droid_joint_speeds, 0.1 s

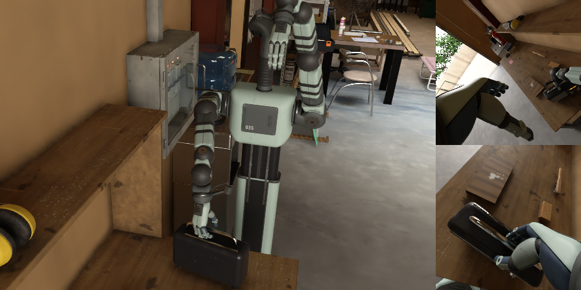R joints 109 -7 11 45 6 -53 29, 645 -69 176, -40 35 -85, 82 -27 -50, 28, tips 12 19 105, 18 60 105, 4 58 105, -10 59 102. L joints 158 -8 12 21 -33 -102 45, 464 61 712, 0 0 -100, -100 0 0, 81, tips 13 10 103, 18 -89 104, 3 -89 105, -11 -90 102. Torso joints 836. Camera 1818 171 1078, -88 -18 -44, -22 97 4

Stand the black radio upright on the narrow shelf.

[0.35, 0.01, 0.01, 0.71, 0.01, 0.78, -0.04, 0.64, 0.000, 0.000, 0.000, 0.000, 0.000, 0.000, 0.000, 0.000, 0.000, 0.000, 0.000, 0.000, 0.01, 0.00, 0.00, 0.01, -0.01, 0.00, 0.01, 0.00, 0.000, 0.000, 0.000, 0.000, 0.000, 0.000, 0.000, 0.000, 0.000, 0.000, 0.000, 0.000, 0.000]
